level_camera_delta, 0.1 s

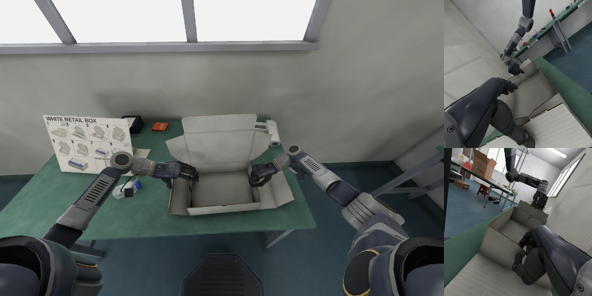R 150 637 329, -34 90 -27, -92 -38 -10, 0, tips 16 38 104, 19 53 109, 6 45 62, -10 43 56, -21 42 50. L -160 562 306, 37 93 4, -92 37 -11, 96, tips 15 20 119, 21 -106 124, 4 -106 126, -13 -106 122, -28 -104 102. Base. Head 0 48. Camera 1449, 0 74 67, 100 0 0

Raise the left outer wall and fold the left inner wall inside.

R500508499495499500500t503516491i504480483m500500500r500500500l500499502 L509496502500500499500t502491504i500501500m500500500r500500500l500500500 B500500500
